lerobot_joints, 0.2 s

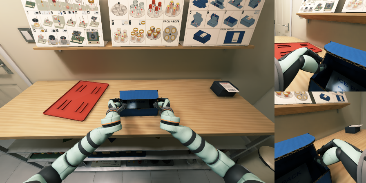R joints 34 29 -36 114 7 -86 150, 569 -118 98, 72 50 -48, 62 -78 11, 0, tips 15 33 104, 20 48 107, 4 43 104. L joints 32 22 -36 114 3 -93 149, 562 103 98, 75 -44 -49, -56 -82 -13, 1, tips 18 -35 103, 20 -51 108, 3 -46 105. Torso joints 249. Base. Head 0 33. Camera 142 -1 525, 77 0 -64, 0 -100 0
{"right_j1.pos": 33.6, "right_j2.pos": 29.0, "right_j3.pos": -36.4, "right_j4.pos": 114.1, "right_j5.pos": 6.8, "right_j6.pos": -86.4, "right_j7.pos": 149.8, "right_grip.pos": 0, "right_thumb_x.pos": 15.0, "right_thumb_y.pos": 32.9, "right_thumb_z.pos": 103.7, "right_index_x.pos": 20.4, "right_index_y.pos": 48.2, "right_index_z.pos": 107.1, "right_middle_x.pos": 4.0, "right_middle_y.pos": 42.6, "right_middle_z.pos": 103.7, "left_j1.pos": 32.4, "left_j2.pos": 22.2, "left_j3.pos": -35.8, "left_j4.pos": 113.6, "left_j5.pos": 2.6, "left_j6.pos": -92.5, "left_j7.pos": 149.4, "left_grip.pos": 1, "left_thumb_x.pos": 17.7, "left_thumb_y.pos": -35.1, "left_thumb_z.pos": 103.4, "left_index_x.pos": 19.6, "left_index_y.pos": -50.8, "left_index_z.pos": 107.6, "left_middle_x.pos": 3.4, "left_middle_y.pos": -46.0, "left_middle_z.pos": 105.2, "t1.pos": 248.6, "forward.pos": 0.0, "left.pos": 0.0, "turn_left.pos": 0.0, "pan.pos": 0.3, "tilt.pos": 32.8}

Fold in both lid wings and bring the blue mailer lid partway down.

{"right_j1.pos": 33.9, "right_j2.pos": 29.3, "right_j3.pos": -36.6, "right_j4.pos": 113.8, "right_j5.pos": 8.1, "right_j6.pos": -85.7, "right_j7.pos": 149.1, "right_grip.pos": 0, "right_thumb_x.pos": 16.0, "right_thumb_y.pos": 52.8, "right_thumb_z.pos": 94.5, "right_index_x.pos": 15.8, "right_index_y.pos": 27.1, "right_index_z.pos": 97.9, "right_middle_x.pos": 4.1, "right_middle_y.pos": 38.4, "right_middle_z.pos": 101.6, "left_j1.pos": 32.7, "left_j2.pos": 22.7, "left_j3.pos": -35.8, "left_j4.pos": 113.2, "left_j5.pos": 4.1, "left_j6.pos": -91.3, "left_j7.pos": 148.6, "left_grip.pos": 0, "left_thumb_x.pos": 15.8, "left_thumb_y.pos": -53.8, "left_thumb_z.pos": 95.1, "left_index_x.pos": 15.7, "left_index_y.pos": -28.2, "left_index_z.pos": 98.5, "left_middle_x.pos": 3.8, "left_middle_y.pos": -39.3, "left_middle_z.pos": 102.0, "t1.pos": 248.5, "forward.pos": 0.0, "left.pos": 0.0, "turn_left.pos": 0.0, "pan.pos": 0.4, "tilt.pos": 32.8}
